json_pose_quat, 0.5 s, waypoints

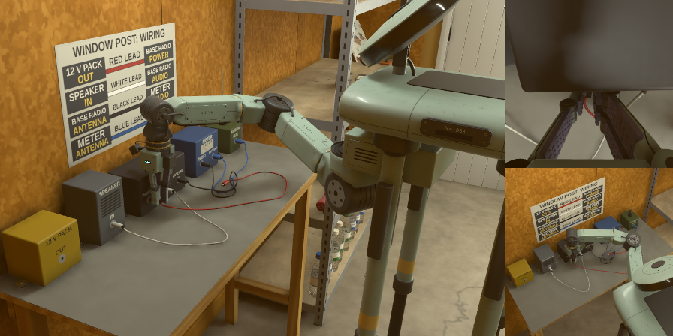R 707 188 904, 5 0 -100, 14 -99 1, 11. Base. Camera -190 1105 1531, 50 -77 -39, -83 -55 3
{"arm": {"position": [0.707, 0.188, 0.904], "rotation": [0.001, 0.997, 0.070, 0.026], "gripper": 0.011}, "base": [0.000, 0.000, 0.000]}

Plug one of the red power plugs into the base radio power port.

{"arm": {"position": [0.716, 0.190, 0.904], "rotation": [-0.002, 0.997, 0.069, 0.035], "gripper": 0.000}}
